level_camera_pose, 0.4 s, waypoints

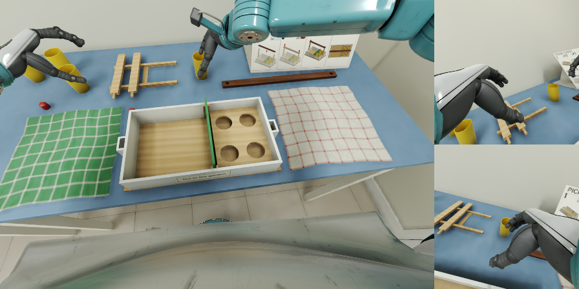R -43 319 443, -48 87 1, 4 1 100, 80, tips 15 -1 124, 21 94 125, 4 94 125. L -353 282 395, 59 69 43, 4 50 -86, 80, tips 15 1 125, 21 -94 126, 4 -94 125. Base. Camera 489, 0 88 47, 100 0 0
R489580361452587501504501600080t500500500i500500500m500500500 L412571349559569543504550414080t500500500i500500500m500500500 B500500500

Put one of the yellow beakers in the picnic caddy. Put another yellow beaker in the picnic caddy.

R488583376448585511520500598080 L394577358548572550542531415081i500499500m500501500
